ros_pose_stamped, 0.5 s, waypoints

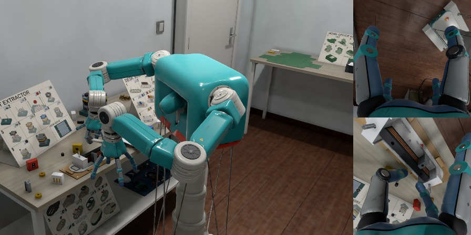R 405 -209 119, 8 -17 -98, 84 54 -3, 24, tips 0 -19 123, 91 0 113, 0 18 123, -97 0 108. L 439 224 218, 0 0 -100, 0 -100 0, 126, tips 0 73 123, 73 0 123, 0 -73 123, -73 0 123. Base. Camera 741 1259 912, -41 -81 -41, -90 44 4
right_pose: {position: {x: 0.4050, y: -0.2085, z: 0.1187}, orientation: {x: 0.476, y: 0.874, z: -0.057, w: 0.075}}
right_gripper: {position: 0.0241}
right_thumb: {thumb_x: 0.0000, thumb_y: -0.0191, thumb_z: 0.1227}
right_index: {index_x: 0.0914, index_y: 0.0000, index_z: 0.1127}
right_middle: {middle_x: 0.0000, middle_y: 0.0184, middle_z: 0.1229}
right_ring: {ring_x: -0.0965, ring_y: 0.0000, ring_z: 0.1083}
left_pose: {position: {x: 0.4389, y: 0.2245, z: 0.2176}, orientation: {x: 1.000, y: 0.000, z: -0.001, w: 0.001}}
left_gripper: {position: 0.1261}
left_thumb: {thumb_x: 0.0000, thumb_y: 0.0727, thumb_z: 0.1231}
left_index: {index_x: 0.0728, index_y: 0.0000, index_z: 0.1231}
left_middle: {middle_x: 0.0000, middle_y: -0.0728, middle_z: 0.1231}
left_ring: {ring_x: -0.0728, ring_y: 0.0000, ring_z: 0.1231}
base: {forward: 0.0000, left: 0.0000, turn_left: 0.000}

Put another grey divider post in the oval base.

right_pose: {position: {x: 0.3588, y: -0.3531, z: 0.1174}, orientation: {x: 0.208, y: 0.977, z: -0.032, w: 0.029}}
right_gripper: {position: 0.0257}
right_thumb: {thumb_x: 0.0000, thumb_y: -0.0198, thumb_z: 0.1227}
right_index: {index_x: 0.0941, index_y: 0.0000, index_z: 0.1101}
right_middle: {middle_x: 0.0000, middle_y: 0.0192, middle_z: 0.1230}
right_ring: {ring_x: -0.0966, ring_y: 0.0000, ring_z: 0.1082}
left_pose: {position: {x: 0.4387, y: 0.2238, z: 0.2179}, orientation: {x: 1.000, y: 0.000, z: -0.001, w: 0.000}}
base: {forward: 0.0000, left: 0.0000, turn_left: -0.001}
